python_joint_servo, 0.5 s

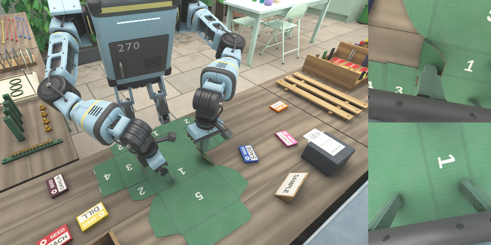R joints 86 19 -73 63 81 -75 -58, 582 -75 17, -4 34 -94, 99 12 0, 110. L joints 99 11 -87 60 78 -84 56, 597 76 61, 1 1 -100, 12 -99 0, 0. Torso joints 445. Base. Camera 1037 -188 634, -69 29 -66, 39 92 0
right.servo_j([1.505, 0.323, -1.279, 1.107, 1.422, -1.304, -1.005])
right.gripper.move(0.110)
left.servo_j([1.722, 0.192, -1.513, 1.048, 1.356, -1.466, 0.979])
left.gripper.move(0.000)
torso.move(0.445)
base.move(0.000, 0.000, 0.000)

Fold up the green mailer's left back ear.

right.servo_j([1.493, 0.320, -1.286, 1.099, 1.413, -1.287, -1.009])
left.servo_j([1.674, 0.093, -1.523, 0.914, 1.317, -1.410, 0.954])
